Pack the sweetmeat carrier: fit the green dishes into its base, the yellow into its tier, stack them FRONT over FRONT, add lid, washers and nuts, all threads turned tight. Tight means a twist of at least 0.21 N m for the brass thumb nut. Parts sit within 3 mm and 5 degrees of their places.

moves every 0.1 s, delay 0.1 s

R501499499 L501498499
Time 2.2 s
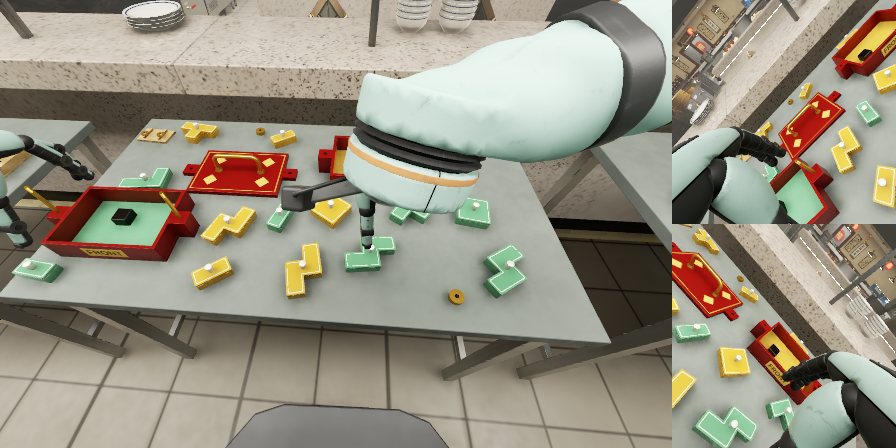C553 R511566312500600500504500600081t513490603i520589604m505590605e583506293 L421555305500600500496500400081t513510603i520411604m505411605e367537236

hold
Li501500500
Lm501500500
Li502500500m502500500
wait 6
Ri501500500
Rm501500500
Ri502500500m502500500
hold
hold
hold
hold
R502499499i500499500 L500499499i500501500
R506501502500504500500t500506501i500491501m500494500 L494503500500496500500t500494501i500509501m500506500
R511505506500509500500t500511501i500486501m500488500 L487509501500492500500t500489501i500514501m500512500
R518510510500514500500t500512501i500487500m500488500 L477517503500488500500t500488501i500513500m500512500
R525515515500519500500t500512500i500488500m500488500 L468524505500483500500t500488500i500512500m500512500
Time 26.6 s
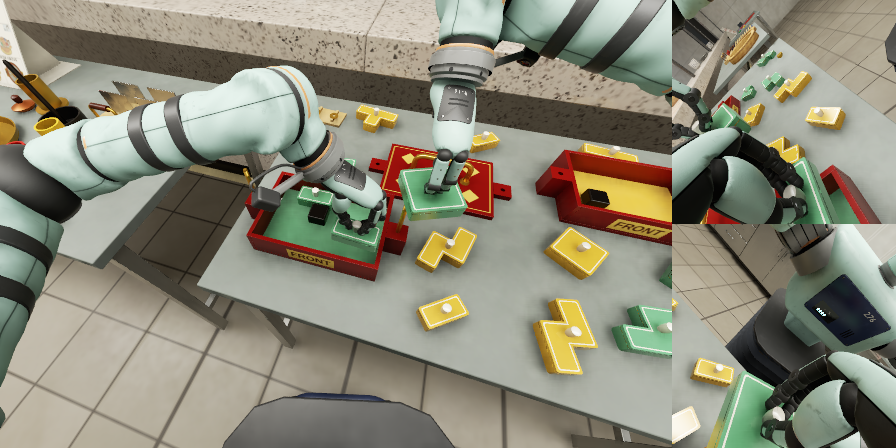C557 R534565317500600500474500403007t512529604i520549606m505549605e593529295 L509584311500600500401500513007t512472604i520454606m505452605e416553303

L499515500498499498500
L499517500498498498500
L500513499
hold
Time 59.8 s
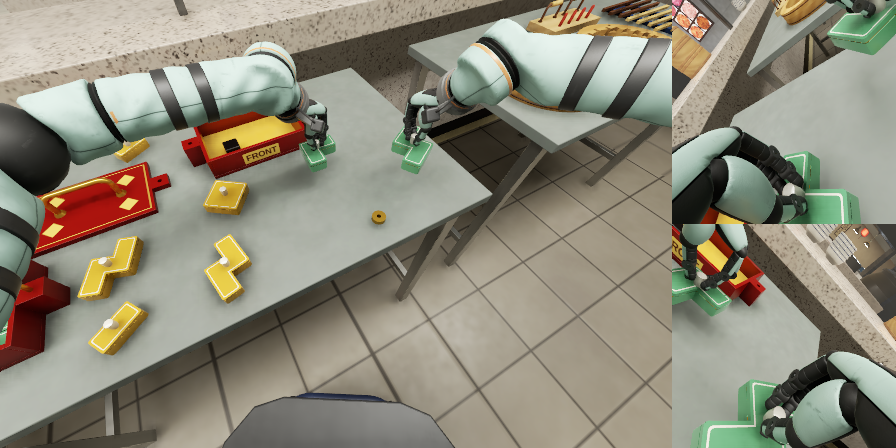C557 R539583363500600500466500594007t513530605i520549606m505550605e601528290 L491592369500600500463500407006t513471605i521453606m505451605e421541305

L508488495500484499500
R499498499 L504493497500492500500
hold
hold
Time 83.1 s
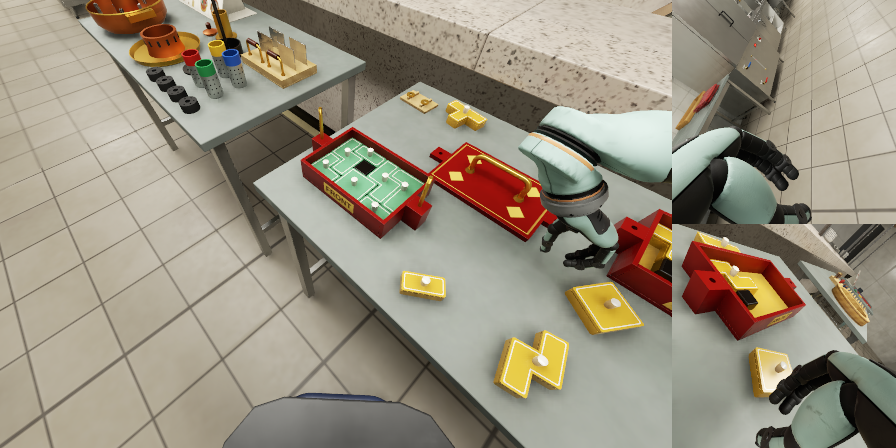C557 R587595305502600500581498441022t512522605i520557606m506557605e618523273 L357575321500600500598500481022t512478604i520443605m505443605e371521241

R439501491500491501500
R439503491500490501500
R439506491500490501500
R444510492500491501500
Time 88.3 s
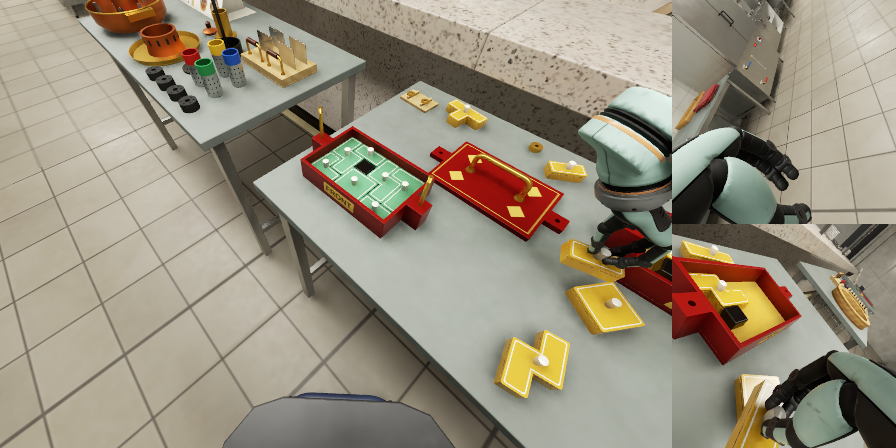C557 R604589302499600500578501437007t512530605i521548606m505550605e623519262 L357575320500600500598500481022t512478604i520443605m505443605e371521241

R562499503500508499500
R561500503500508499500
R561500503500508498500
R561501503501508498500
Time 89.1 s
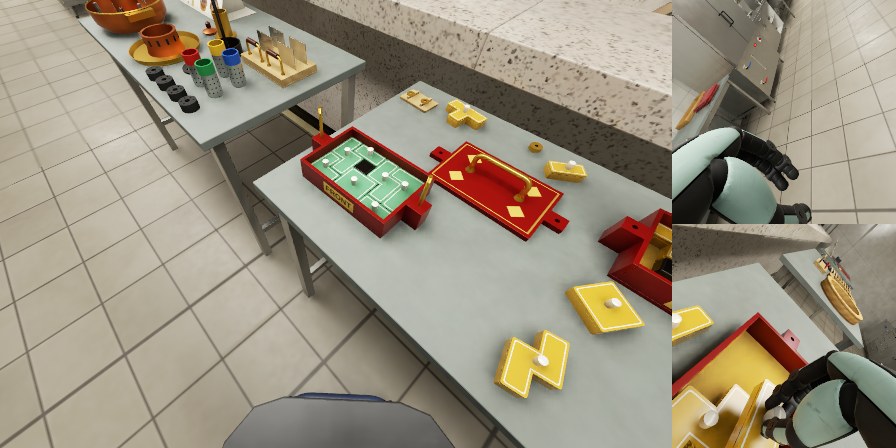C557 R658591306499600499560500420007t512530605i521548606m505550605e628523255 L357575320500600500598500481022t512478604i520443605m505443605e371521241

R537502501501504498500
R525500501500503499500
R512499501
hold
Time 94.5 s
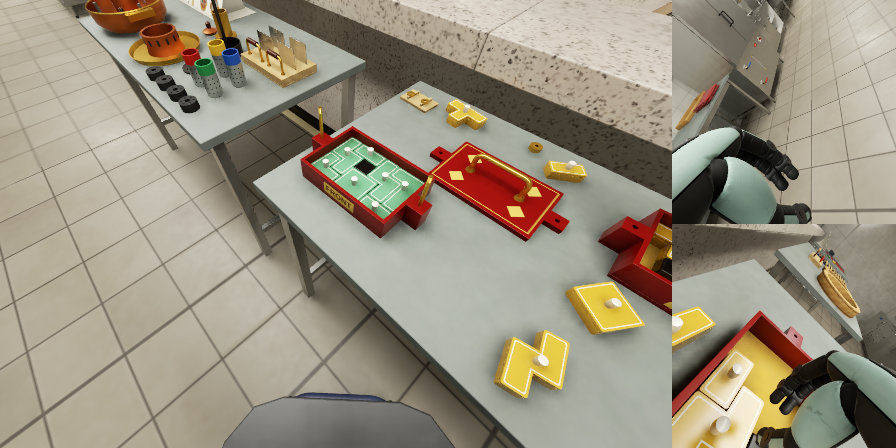C557 R656593307501600500557500418022t513522604i520557605m505557605e628525257 L357575320500600500598500481022t512478604i520443605m505443605e371521241

R499499499
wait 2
B500500499
B500501494
B500503487
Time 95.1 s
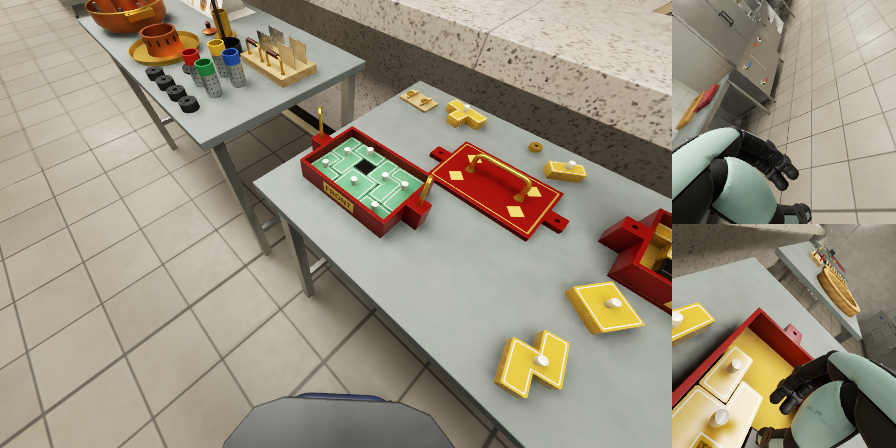C557 R655593307500600500557500418022t513522604i520557605m505557605e628525257 L357575320500600500598500481022t512478604i520443605m505443605e371521241

B500504480
B500505474
B501506468
B501508462
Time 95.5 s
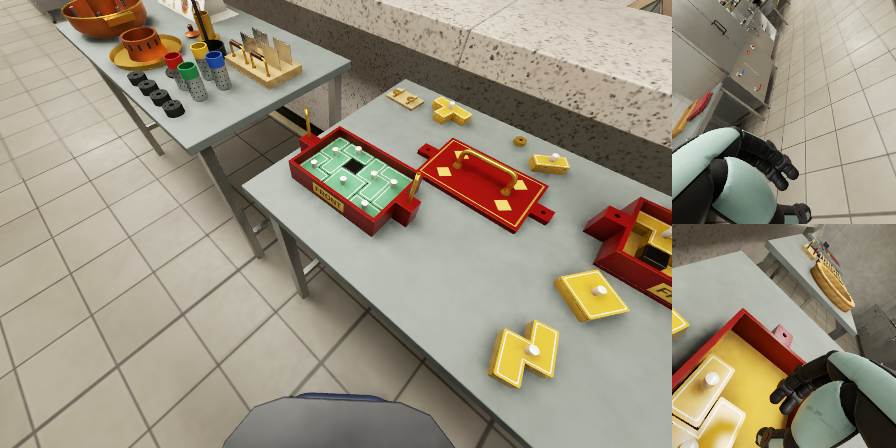C557 R655593307500600500557500418022t513522604i520557605m505557605e628525257 L357575320500600500598500481022t512478604i520443605m505443605e371521241

B500509456
B500509450
B501510445
B501512440
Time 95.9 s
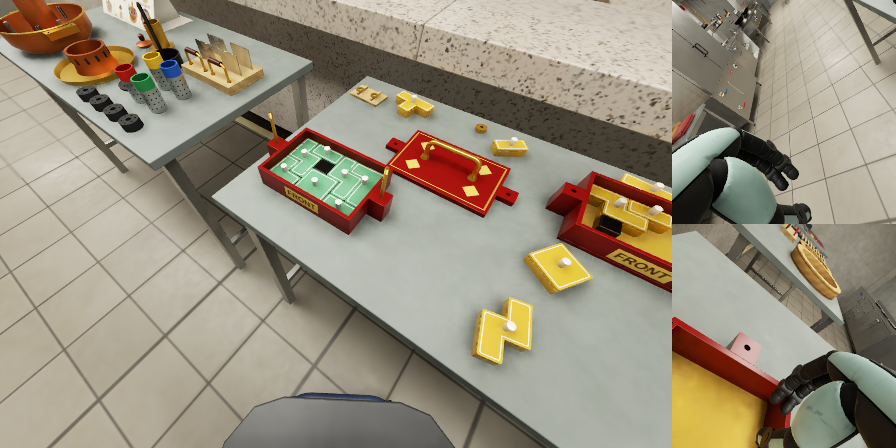C557 R655593307500600500557500418022t513522604i520557605m505557605e628525254 L357575320500600500598500481022t512478604i520443605m505443605e372521244

B501513435
L499499499 B501513432
B502514428
B502515425
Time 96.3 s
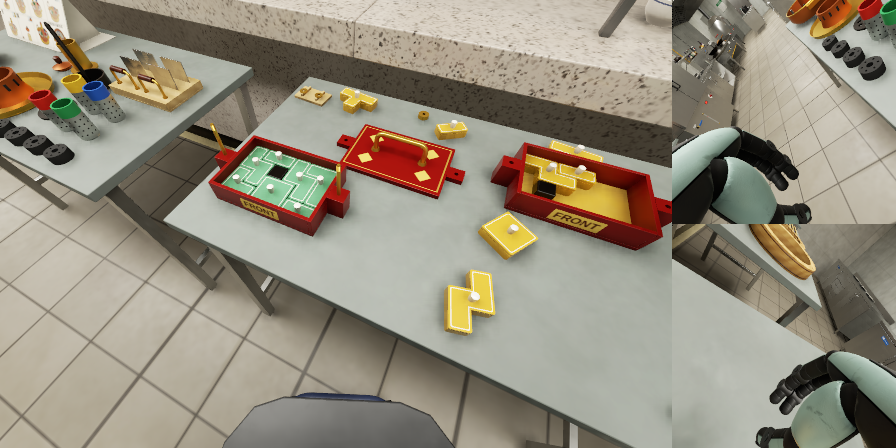C557 R655593307500600500557500418022t513522604i520557605m505557605e628525257 L357575320500600500598500481022t512478604i520443605m505443605e371521241

B501515423
B501515420
B502516419
B502516418
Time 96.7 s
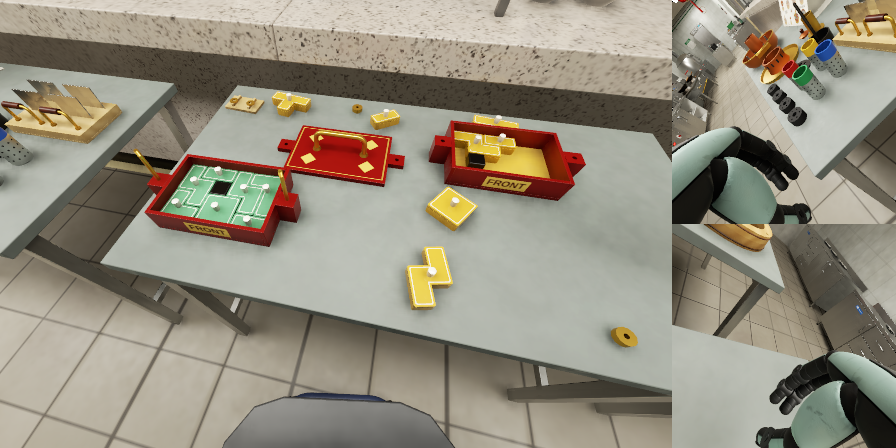C557 R655593307500600500557500418022t513522604i520557605m505557605e628525257 L357575320500600500598500481022t512478604i520443605m505443605e371521241

B502516417
B502516418
B502516418
B501515419
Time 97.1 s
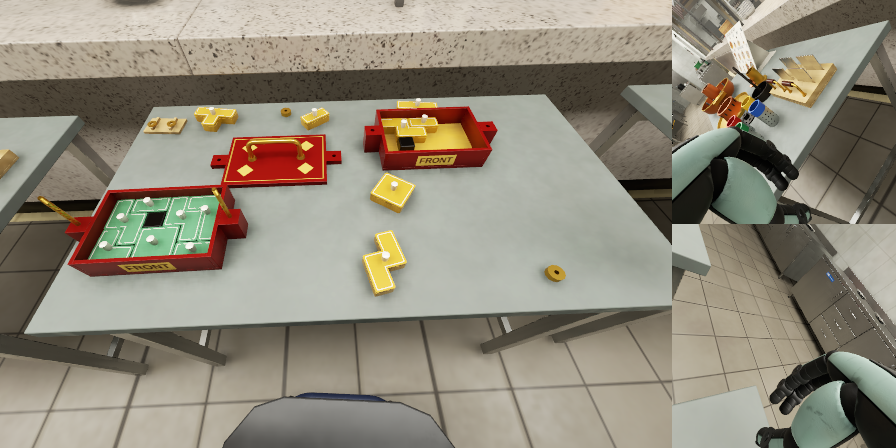C557 R655593307500600500557500418022t513522604i520557605m505557605e628525257 L357575320500600500598500481022t512478604i520443605m505443605e371521241

B501515421
B502515424
B502514427
B501513430
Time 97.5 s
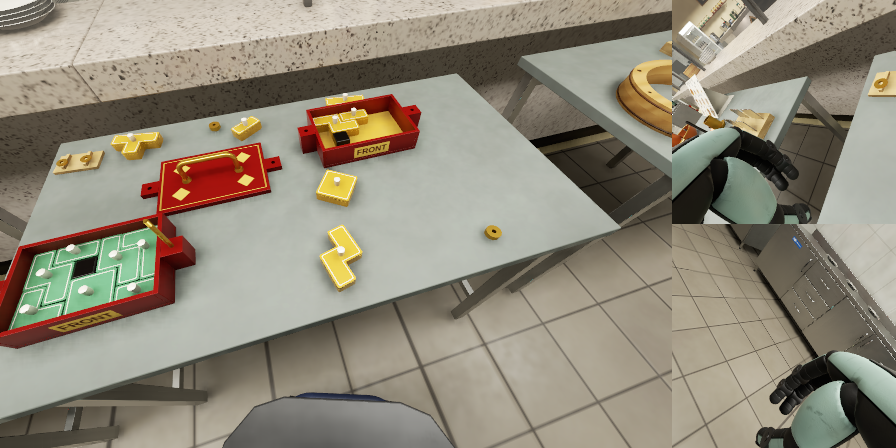C557 R655593307500600500557500418022t513522604i520557605m505557605e627525257 L357575320500600500598500481022t512478604i520443605m505443605e371521241

B501513433
B501512437
B501511442
B501510448
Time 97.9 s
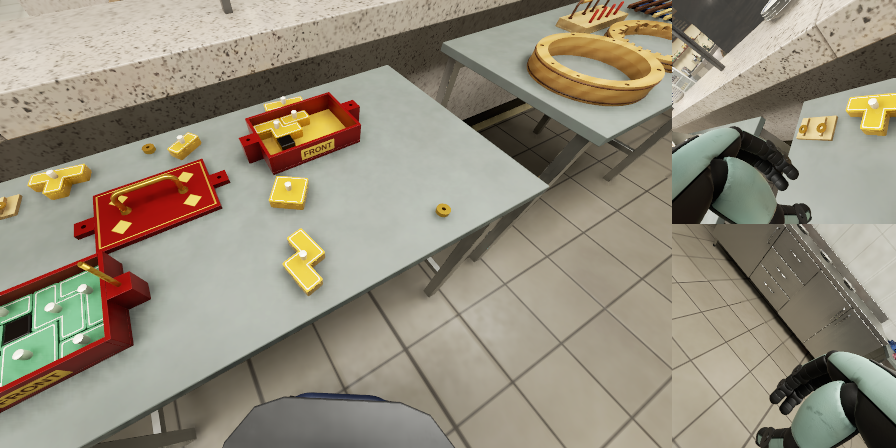C557 R655593307500600500557500418022t513522604i520557605m505557605e628525257 L357575320500600500598500481022t512478604i520443605m505443605e371521241

B501510453
B500508458
B500507464
B500506470
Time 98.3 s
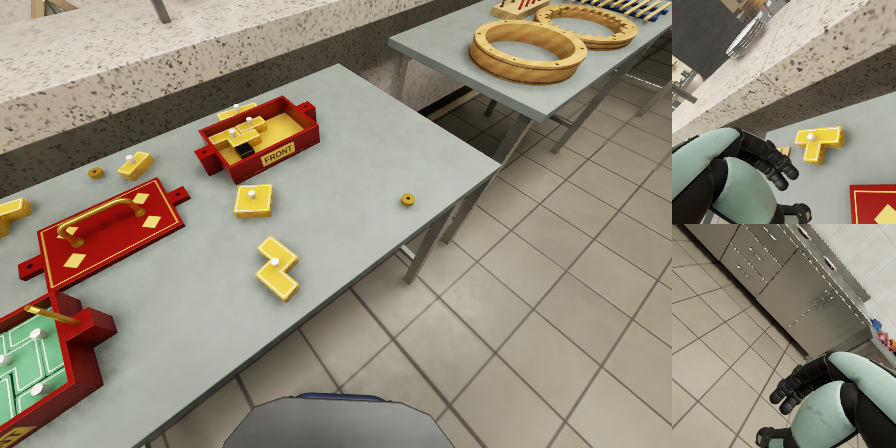C557 R655593307500600500557500418022t513522604i520557605m505557605e628525257 L357575320500600500598500481022t512478604i520443605m505443605e371521241

B500505477
B500503484
B501502490
hold
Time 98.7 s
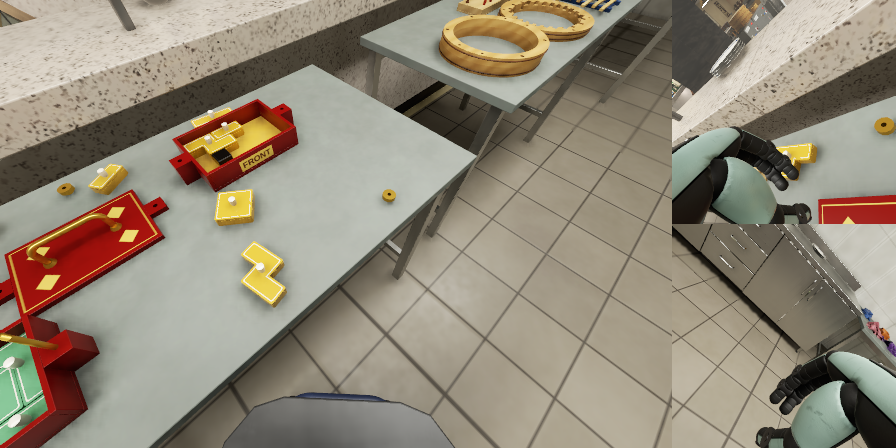C557 R655593307500600500557500418022t513522604i520557605m505557605e628525257 L357575320500600500598500481022t512478604i520443605m505443605e371521241

hold
hold
hold
hold
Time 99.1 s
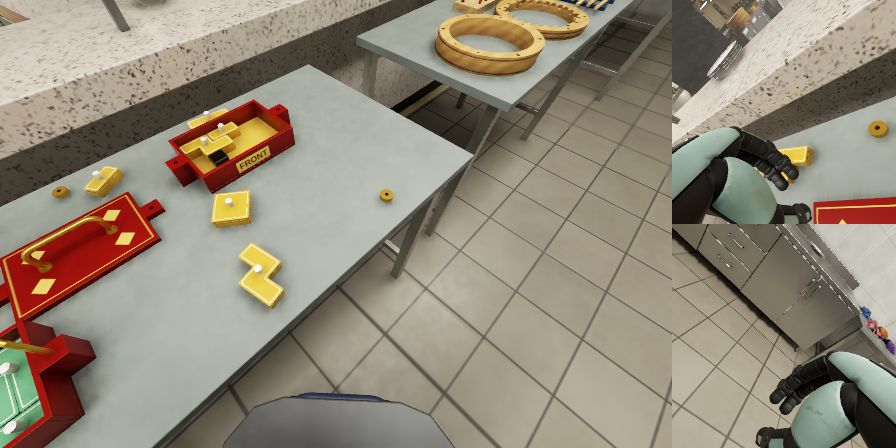C557 R655593307500600500557500418022t513522604i520557605m505557605e628525257 L357575320500600500598500481022t512478604i520443605m505443605e371521241

hold
L499499499
L493503499500498500500
L485507498500496500500
L475513497500493500500
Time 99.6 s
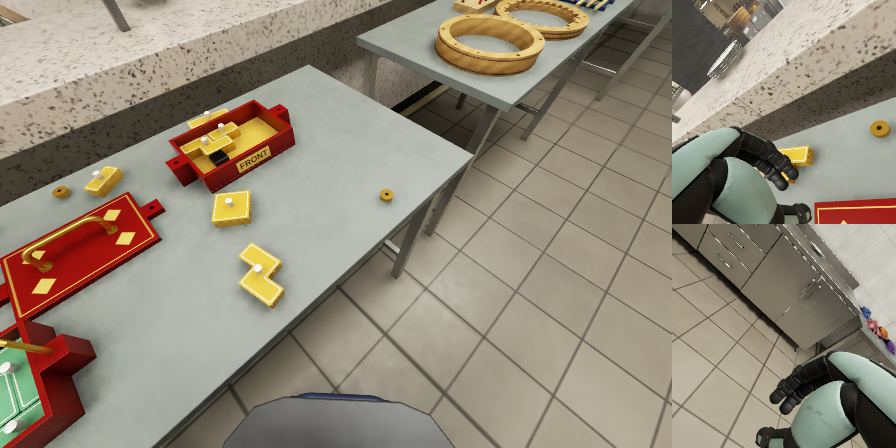C557 R655593307500600500557500418022t513522604i520557605m505557605e628525257 L356576320500600500598500482022t512478604i520443605m505443605e371521241

L466519497500490500500
L458523496500489500500
L453526496500487500500
L451527496501486501500
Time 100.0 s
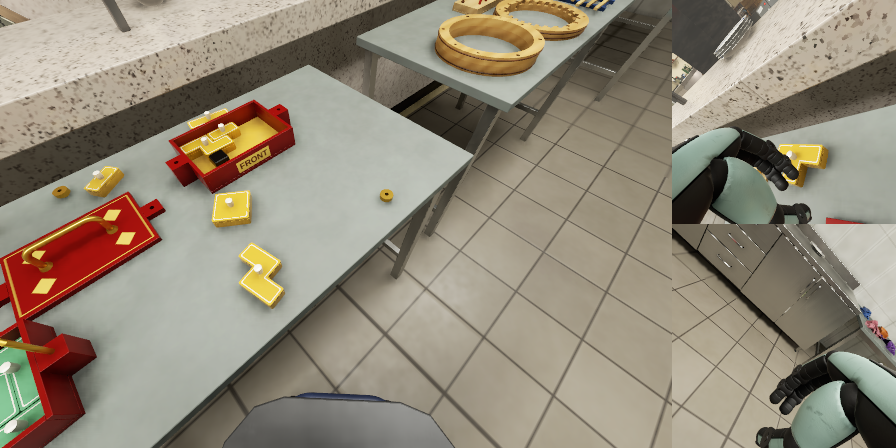C557 R655593307500600500557500418022t513522604i520557605m505557605e628525257 L342584319501600500600499496022t512478604i520443605m505443605e371523245

L451527496501487501500
L456524496500488501500
L462521496500489501500
L472515497501492501500
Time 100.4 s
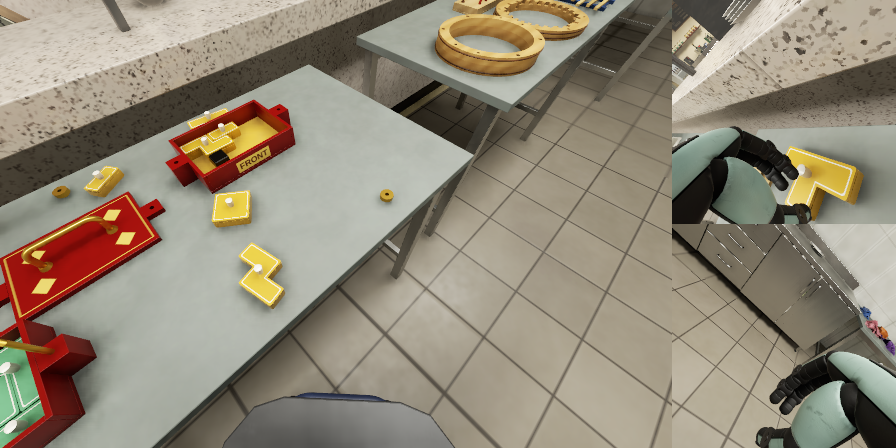C557 R655593307500600500557500418022t513522604i520557605m505557605e628525257 L321596318501600500599499516022t512478604i520443605m505443605e372530255

L482509498501495501500
L491503498
hold
hold
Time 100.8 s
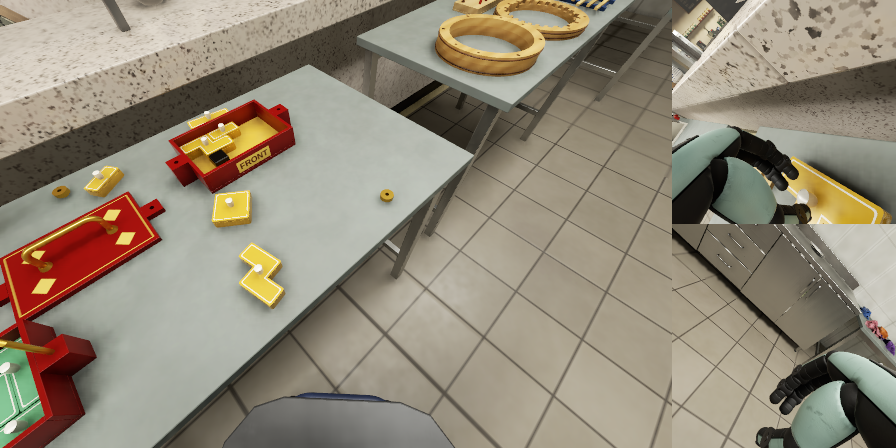C557 R655593307500600500557500418022t513522604i520557605m505557605e628525257 L312601317500600500597500524022t512478604i520443605m505443605e374536261

hold
hold
hold
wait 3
L501503499
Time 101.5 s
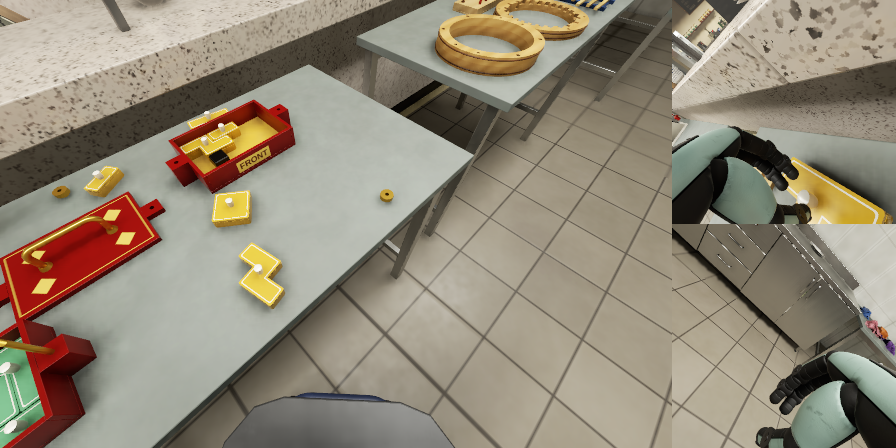C557 R655593307500600500557500418022t513522604i520557605m505557605e628525257 L312601317500600500597500524022t512478604i520443605m505443605e373536261

L501508499500499500500
L500510499
L500509499
L500505499
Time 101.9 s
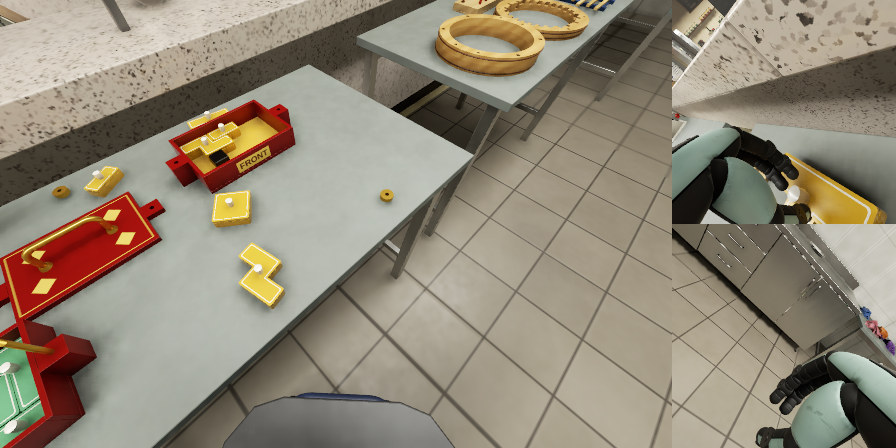C557 R655593307500600500557500418022t513522604i520557605m505557605e628525257 L312605317500600500597500525022t512478604i520443605m505443605e374538263

hold
hold
Lt501498500i500503500m500502500
Lt501496500i500505500m500505500
Li500505500
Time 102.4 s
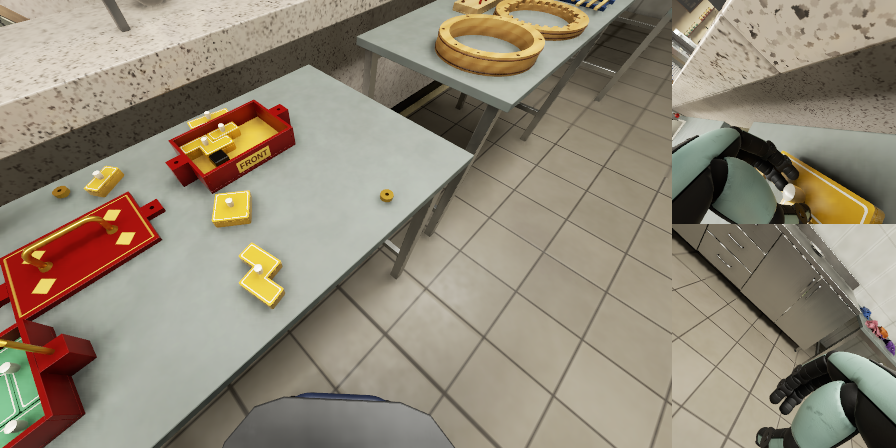C557 R655593307500600500557500418022t513522604i520557605m505557605e628525257 L311607317500600500597500525020t513477604i520445605m505444605e374538263

Lt500497501i500505500m500505500
Lt500497501i500505500m500505500
Lt500497500i500506500m500505500
Lt500495500i500506500m500503500
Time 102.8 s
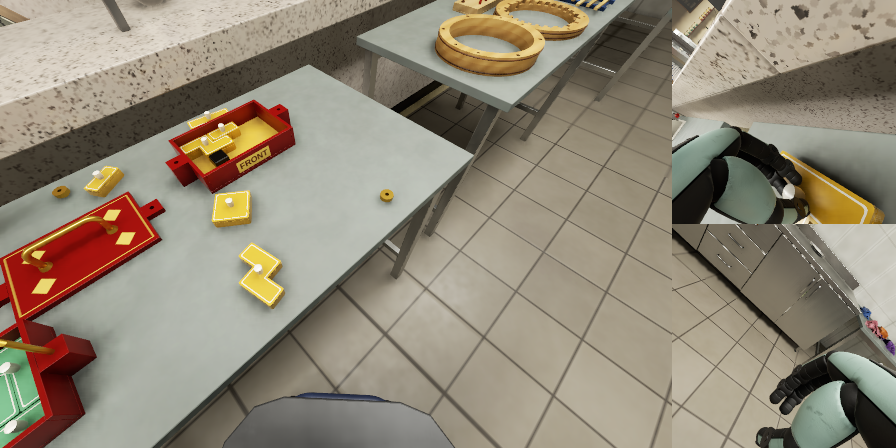C557 R655593307500600500557500418022t513522604i520557605m505557605e628525257 L311607317500600500597500525010t513473605i520451606m505450605e374538263

Lt500499500i500506500m500499500
Lt500496499i499502499m500502499
Lt500492497i498502498m500504498
Lt500494498
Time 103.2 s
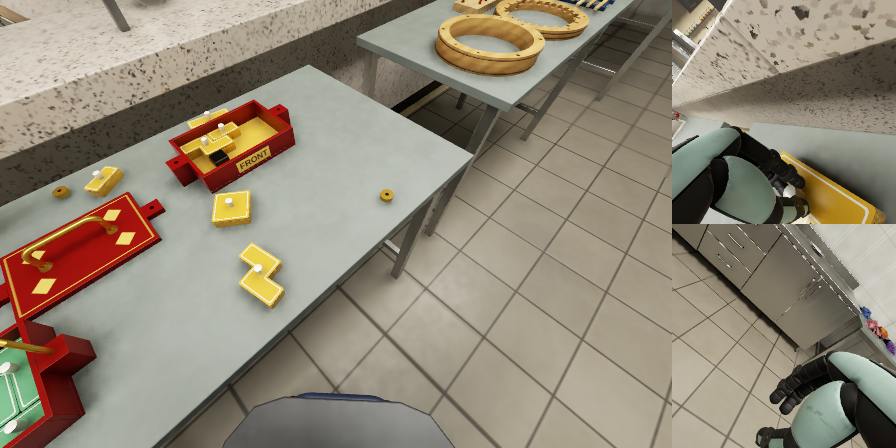C557 R655593307500600500557500418022t513522604i520557605m505557605e628525257 L311606317500600500597500525007t513473605i521454606m505451605e374538263

Lm500503499
Lt501495499i500502499
hold
hold
